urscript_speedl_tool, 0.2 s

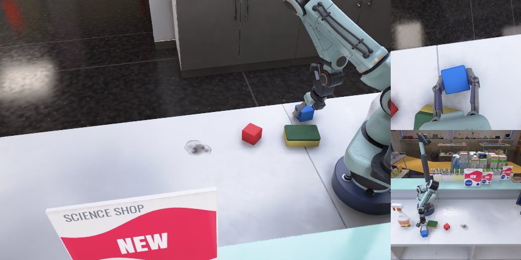R 307 697 863, -12 90 43, 96 0 27, 43. Camera 721, -3 66 75, 100 5 0

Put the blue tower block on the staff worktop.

speedl(in_tool([0.000, 0.000, 0.000, -0.01, 0.01, 0.00]), a=5)
rq_move(163)
